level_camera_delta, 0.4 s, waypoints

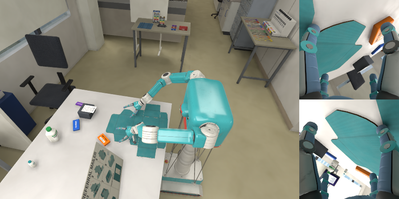R -147 1155 993, -71 70 -8, 11 0 -99, 126, tips 0 -73 123, 66 0 126, 0 72 123, -72 0 123. L -182 1156 747, -67 71 21, -31 -1 -95, 126, tips 0 73 123, 69 0 125, 0 -73 123, -73 0 123. Base. Camera 2097, 2 71 70, 100 -2 0

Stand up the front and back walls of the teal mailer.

R555504478501500499500t500500500i518500491m500500500r500500500 L532502482500500500500t500500500i514500494 B500500500
